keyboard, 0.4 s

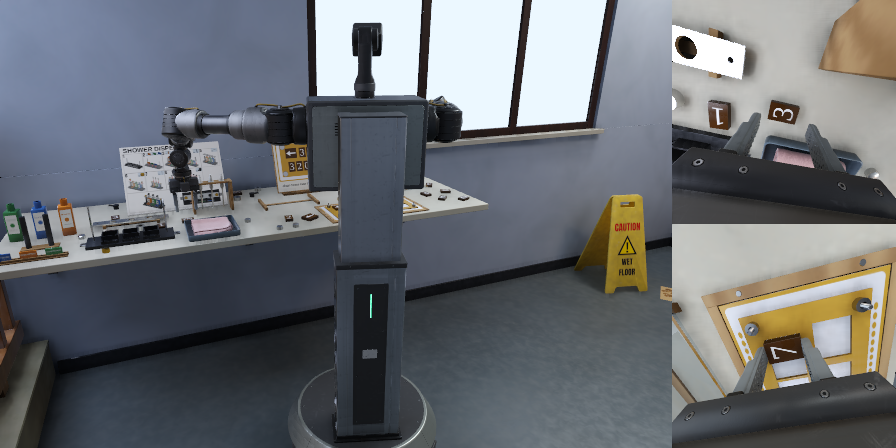R 268 620 2064, 0 100 0, 37 0 -93, 47. L -607 585 1826, 0 100 0, 92 0 39, 63. Base. Camera 646, 0 34 94, 100 1 0

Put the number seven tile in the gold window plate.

R> d1 f2 x10
